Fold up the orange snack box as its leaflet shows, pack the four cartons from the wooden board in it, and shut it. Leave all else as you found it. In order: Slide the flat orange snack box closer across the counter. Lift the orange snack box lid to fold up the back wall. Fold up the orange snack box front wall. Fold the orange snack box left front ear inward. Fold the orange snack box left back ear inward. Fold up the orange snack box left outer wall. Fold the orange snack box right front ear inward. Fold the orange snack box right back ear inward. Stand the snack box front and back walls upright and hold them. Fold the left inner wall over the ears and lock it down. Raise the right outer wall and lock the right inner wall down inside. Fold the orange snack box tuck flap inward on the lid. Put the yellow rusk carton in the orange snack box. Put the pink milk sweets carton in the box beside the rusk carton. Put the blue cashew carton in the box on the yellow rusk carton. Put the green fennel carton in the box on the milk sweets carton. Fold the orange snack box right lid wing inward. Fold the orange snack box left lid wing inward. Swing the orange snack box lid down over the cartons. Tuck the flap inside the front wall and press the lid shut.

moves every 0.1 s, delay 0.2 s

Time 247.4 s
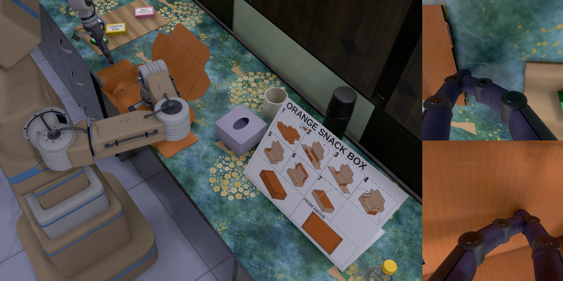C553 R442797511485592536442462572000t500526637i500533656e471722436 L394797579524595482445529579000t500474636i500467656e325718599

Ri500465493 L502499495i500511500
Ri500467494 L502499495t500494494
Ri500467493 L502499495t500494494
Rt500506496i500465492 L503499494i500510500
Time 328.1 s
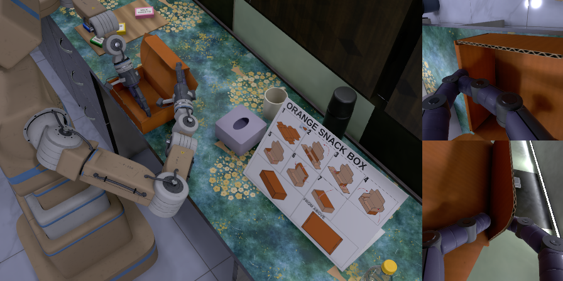C553 R471754517490490599483402488005t500491641i500512644e468746393 L439785499535580451454561565000t500471636i500464656e377717573

Rt500495503i500497500
R497505500500499499500t500494503i500499500
Rt500494502i500501500
Rt500494502i500502501
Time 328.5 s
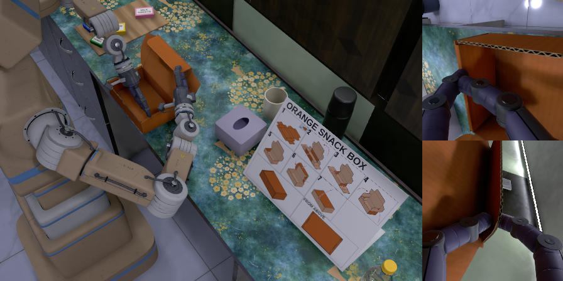C553 R471756517489485598474405482001t500491642i500508644e467749394 L439785499535580451454561565000t500471636i500464656e377717572

R498501501499499502500
R499497502492499511500t500494501i500503500
R500492502485499522500t500494501i500505500 Li500536492
R503488502481499527500t500485501i500516500 Lt500495497
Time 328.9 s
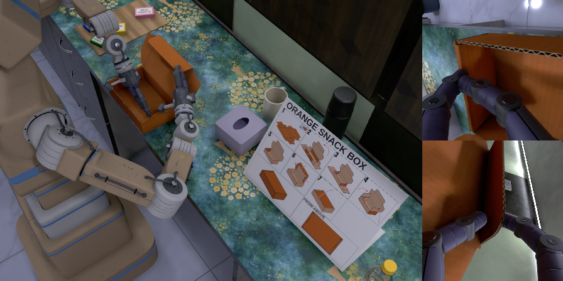C553 R471756517489485598474405482012t500485645i500514646e467749394 L439785499535579451454561565000t500471636i500464656e377717573

R507489500480500528500t500494501i500508500e509471497
R513489495478500530500t500486501i500517500e509468499 Lt500496497i500535493
R519490489477500531500t500495500i500508500e508467501
R523492480482500525500t500488500i500512500 Lt500496496
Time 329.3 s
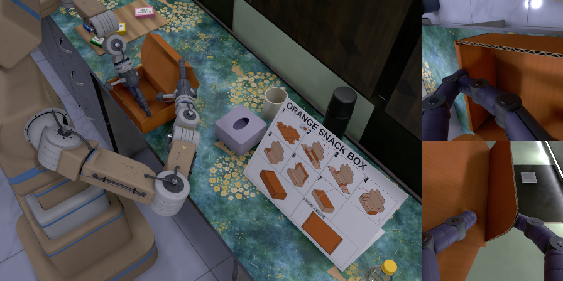C553 R474753517490509599515402510037t500473646i500527647e471737392 L439785499535579451454561565000t500471636i500464655e377717573

R523495474488500516500 Lt500496496i500536494
R514497481494499508500i500504500
R504498493
R499499500499500500500 Lt500496496
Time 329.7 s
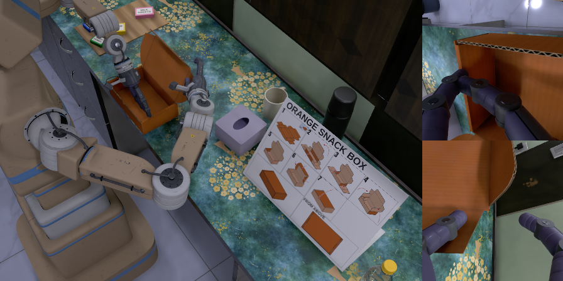C553 R482751509484526595543415530060t500462646i500538647e471729389 L439785499535580451454561565000t500471636i500464655e377717572

Li500535493
R498499501500500500500
R498498497 L497503501
R495494480499498498500 L497489501i500535493
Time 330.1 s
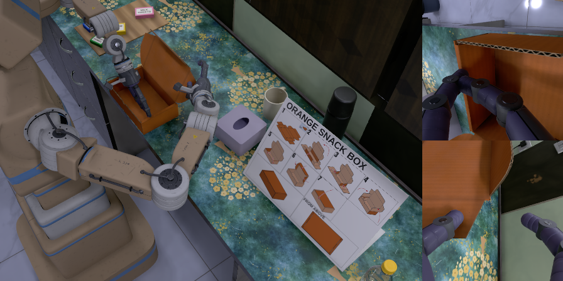C553 R484751507483528595544417533063t500460646i500539647e471729389 L439785499535579451454561565000t500472636i500464656e377717573

R491490461497496496500 L495473503i500535493
R486489452493492491500 L486462512504502501500i500521497
R481490451490488486500 L474463525507503502500i500515498e481466514
R476493458486483482500 L465472534509505503500t500494494i500514499e476466515
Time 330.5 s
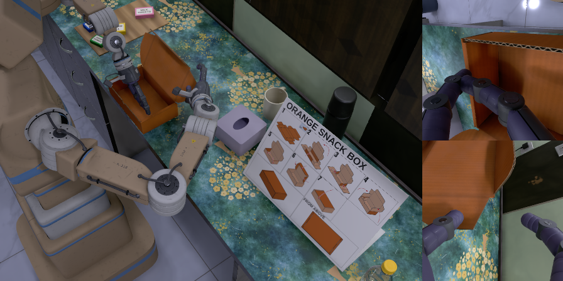C553 R482750499482530594542416535063t500460646i500539647e469727382 L438781500534581452453559565000t500474637i500468655e377713572

R473497464483479478500 L462479536511506503500i500514499
R471500470481477476500 L460484537513507503500i500514500
R470503475480476475500 L458487537514507504500
R470505481480477475500 L458490536515507504500i500515499
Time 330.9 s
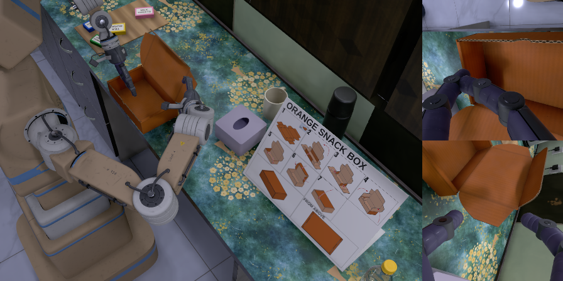C553 R472748479472555578505419559063t500460646i500539647e465716375 L424768514529588462456548576000t500473636i500466656e364697580

R470507483480477475500e509470528 L457491536515508504500i500516498e474477506
R470509486480477475500e506464531 L457493536515508504500i500518497e474478504
R470511488480477475500e503457535 L457494536515507504500t500494495i500515498
R469513491481477476500e498453540 L457495535516507504500i500514499
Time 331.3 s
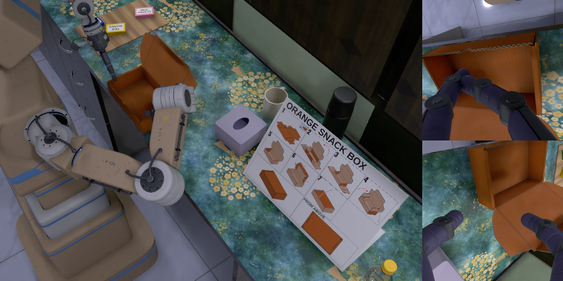C553 R462751471475580554464440571063t500460646i500539647e468708381 L409764527522594476462531587000t500473636i500467656e355690583

R470514492481478476500e492450545 L458496535516508505500t500494495e476482500
R473514493483480478500e487452549 L462497532514507505500e475482498
R477512495486484482500e483458547 L467497526512506504500e478482496
R486507497492491491500e488476529 L480498514e487489497
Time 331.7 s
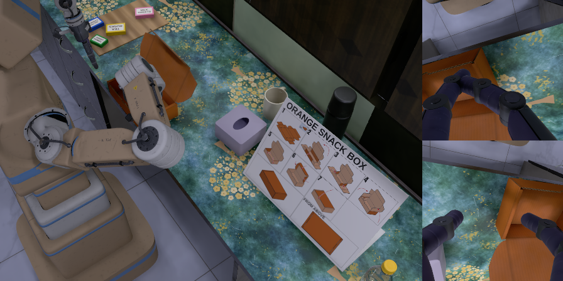C553 R450757466494597524426479564063t500460646i500539647e467689396 L391763542516599495471509595000t500473636i500466656e344683584

R494502498497497497500 L492499505503501501500
hold
R500499499
hold
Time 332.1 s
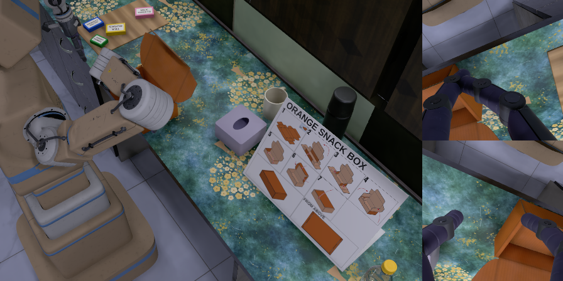C553 R444761464509599511416501554063t500460646i500539647e462677409 L382762550513599505476498597000t500473636i500466656e337678583

L499498499
Li500515498
R498498500 Lt500494496
hold
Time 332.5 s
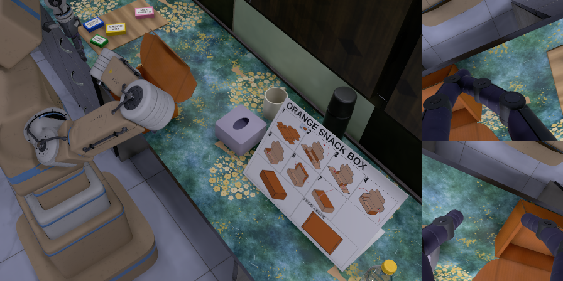C553 R445761464508599511416501554063t500460646i500539647e462677409 L383762550513599505476498597000t500473636i500466656e337678583

hold
R499499499 Lt500495495i500515499
hold
Lt500502500i500512500
Lt500520511i500496501
Lt500552519i500473497
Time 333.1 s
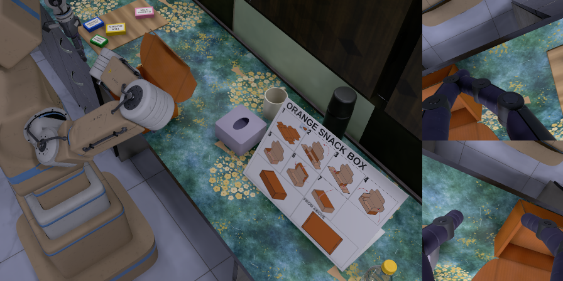C553 R444761464508599511416501554063t500460646i500539647e462677409 L383762550513599505476498597000t500473636i500466656e337678583

Lt500581514i500456490
Lt500584498i500460489
Lt500554491i500476492
Lt500526491i500491496
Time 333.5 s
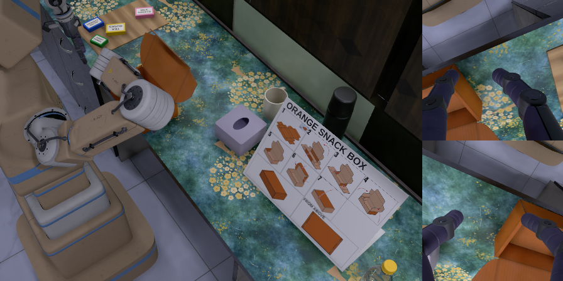C553 R444761464508599511416501554063t500460646i500539647e462677409 L383762550513599505476498597085t500539656i500437652e337678583

Lt500507497i500499500
Li500502500
L501499510500501500500t500487500i500514500
L504500530500502499500e482506509
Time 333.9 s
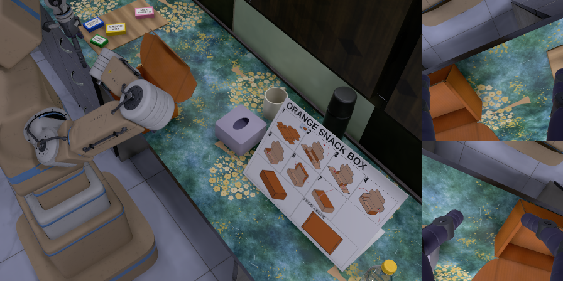C553 R444761464508599511416501554063t500460646i500539647e462677409 L383762550513599505476498597126t500578646i500422646e337678583

L507502546500503498500t500490499i500509499e475511513
L507503551500503497500t500493499i500509499e477515513
L507505553500503498500t500494500i500510500
L506506552501503498500t500494500i500511500
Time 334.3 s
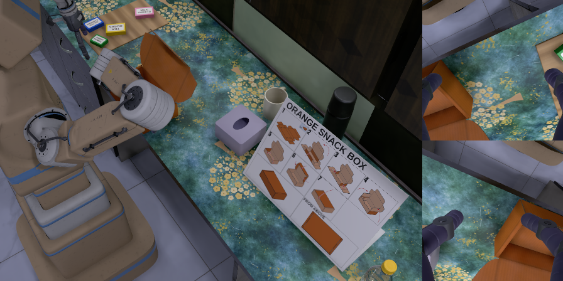C553 R444761464508599511416501554063t500460646i500539647e462677409 L385763561514599504478499598112t500565647i500436647e331680586

L507508551501502498500t500494500i500510500
L507509550501502498500t500493500i500505500
L507511550501502498500t500493500i500504500
L507512549501502498500t500499500
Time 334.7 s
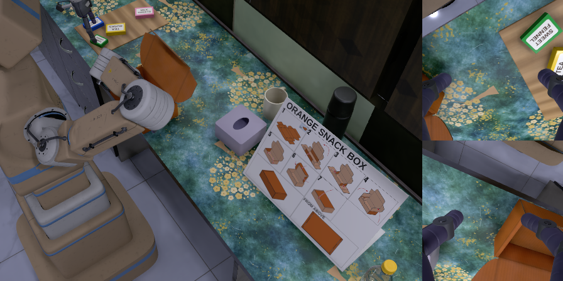C553 R444761464508599511416501554063t500460646i500539647e462677409 L388766583517599503482500598092t500557647i500448647e324688591

L508513549501502498500t500497500i500514499
L508515549502502498500t500499500i500501500
L507515544502502498500t500496499
L506513536
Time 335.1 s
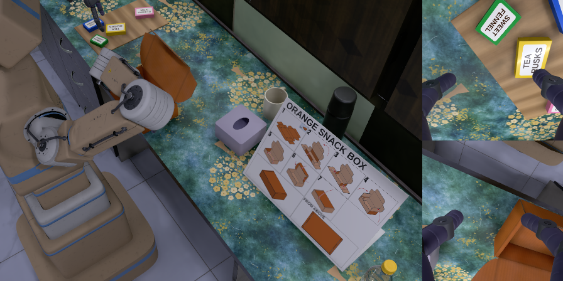C553 R444761464508599511416501554063t500460646i500539647e462677409 L391771603519598502485501599081t500552647i500454647e325693594

L504508523501501499500t500498500
L502503510
hold
hold
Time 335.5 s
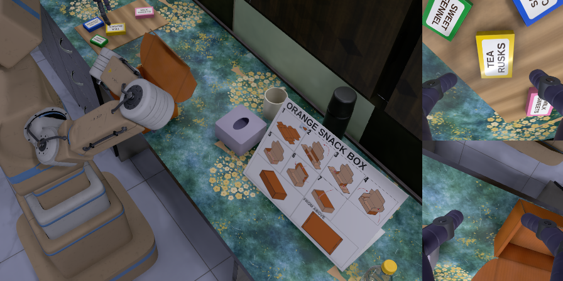C553 R444761464508599511416501554063t500460646i500539647e462677409 L393777619520598502488501599078t500548646i500453647e331697595

hold
hold
L501498498
hold
L501498498
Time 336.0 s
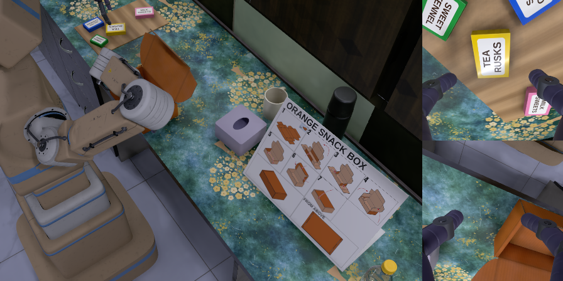C553 R444761464508599511416501554063t500460646i500539647e462677409 L394777620520598502488500599078t500548646i500453647e331697595

L500498498
hold
hold
L502516499
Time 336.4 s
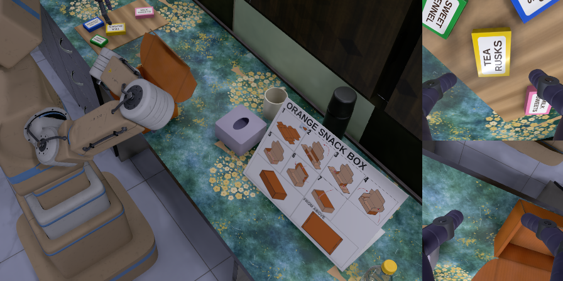C553 R444761464508599511416501554063t500460646i500539647e462677409 L394777619520598502488500599078t500548646i500453647e331697595

L505533500e510523505
L506536500
L505528500
L503518499
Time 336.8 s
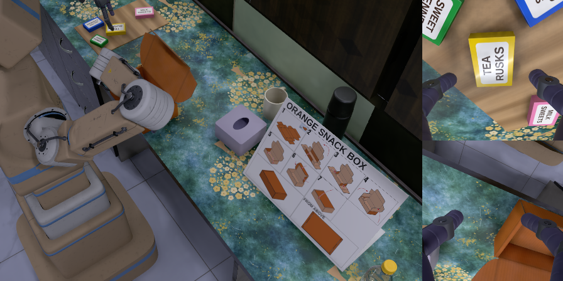C553 R444761464508599511416501554063t500460646i500539647e462677409 L396786620520598502488500599079t500548646i500453647e333702596

L502511499
L501504499
Lt500496500i500505500
hold
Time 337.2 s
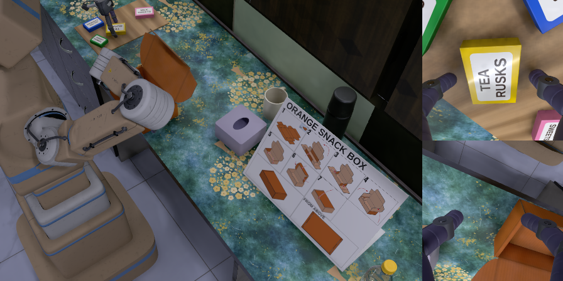C553 R444761464508599511416501554063t500460646i500539647e461677409 L397794620520598502488500599079t500548646i500453647e335707596

Li500505500
Lt500497500i500505500
Lt500497500i500505500
Lt500496500i500505500
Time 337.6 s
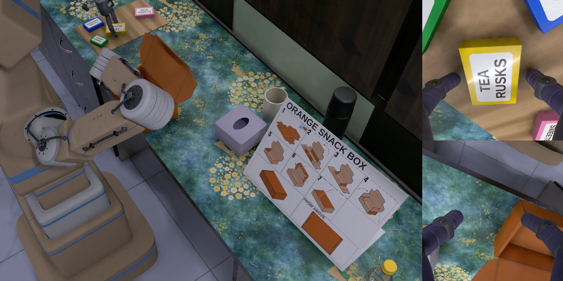C553 R444761464508599511416501554063t500460646i500539647e462677409 L397794620521598502488500599069t500544646i500458647e335707596

Lt500496500i500505500
Lt500495500i500505500
Lt500495500i500505500
Lt500495500i500505500
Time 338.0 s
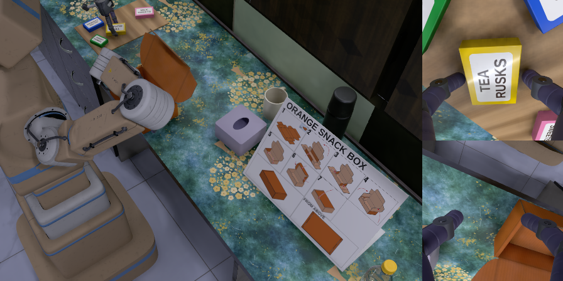C553 R444761464508599511416501554063t500460646i500539647e462677409 L397794620521598502488500599060t500540646i500463647e335707596

Lt500495500i500505500
Lt500499500i500502500
Lt500496499i500507499
Lt500492498i500512497
Li500512497
Lt500491498i500513497
hold
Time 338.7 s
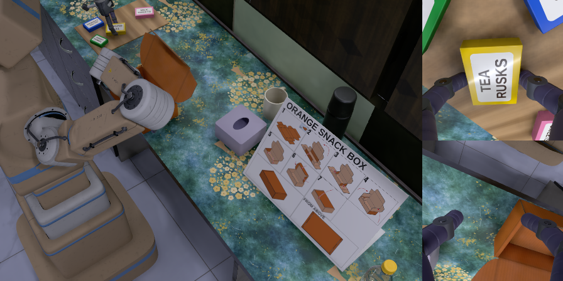C553 R444761464508599511416501554063t500460646i500539647e462677409 L397794620521598502488500599050t500534646i500468646e335707596

L500493499
L500485499
L500473498
L499463496
L496457489500499500500
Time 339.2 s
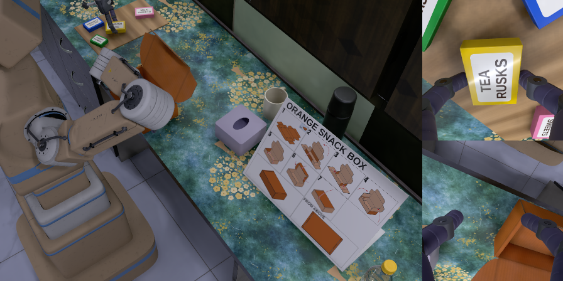C553 R444761464508599511416501554063t500460646i500539647e462677409 L397789620521598502488500599049t500534646i500468646e335705596

L494455479500498500500
L496460468500496500500
L500467459500494501500e496479493
L505475453499493501500e503477491
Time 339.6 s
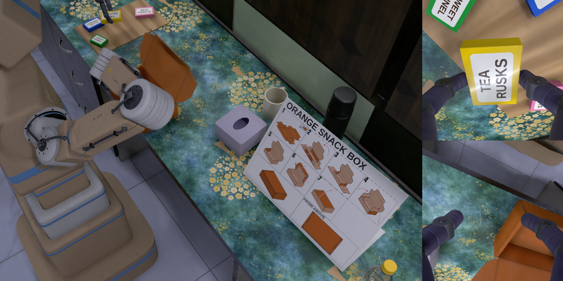C553 R444761464508599511416501554063t500460646i500539647e462677409 L396774614521598503486500599049t500534646i500468646e331699595

L508482451499492501500e509481491
L510486448499491500500e513481489
L511490448499491500500e518481487
R499499499 L513491447499491500500e524484486
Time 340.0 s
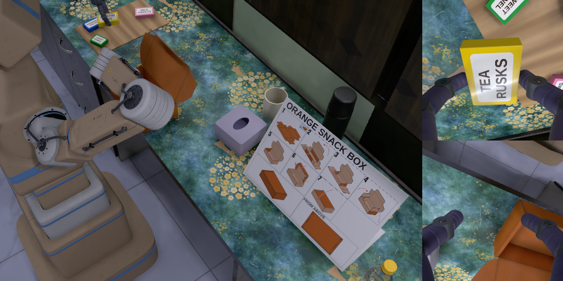C553 R444761464508599511416501554063t500460646i500539647e462677409 L398764596520598506475499597049t500534646i500468646e330690592

L514493449499492500500e528487485
L515495449499492500500
L517496450499492500500
L518497451499491500500
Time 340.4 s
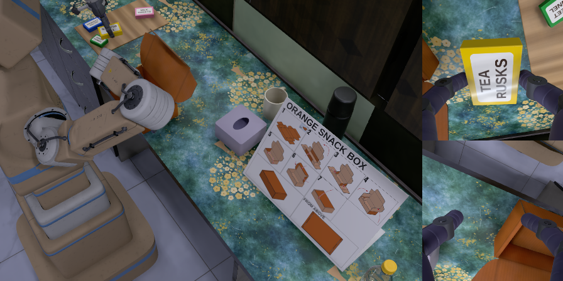C553 R444761464508599511416501554063t500460646i500539647e462677409 L404761574519598508463499593049t500534646i500468646e339683586

L520499451499491500500e536488470
L522501451499492500500e536486463
L522502454500492500500
L523504455500493500500
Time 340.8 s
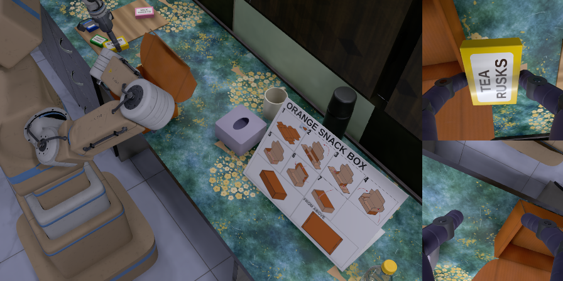C553 R444761464508599511416501554063t500460646i500539647e462677409 L412761554518598510451500587049t500534646i500468646e354678576

L524508455499493499500
L524511456499495499500
L523513459500496499500
L520514467
